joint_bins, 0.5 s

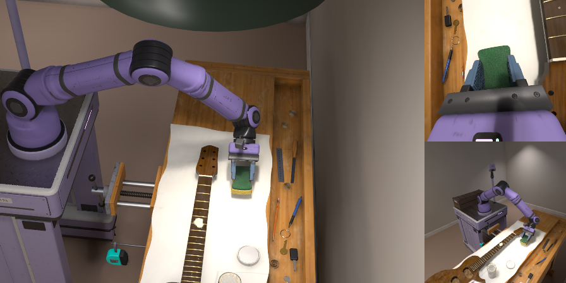R joints 12 57 27 90 -79 76 -37, 916 -155 61, 3 -77 -64, -100 -5 0, 45. Camera 895 -1431 1484, -4 71 -71, 99 10 3

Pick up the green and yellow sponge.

149 92 134 170 91 90 103 119
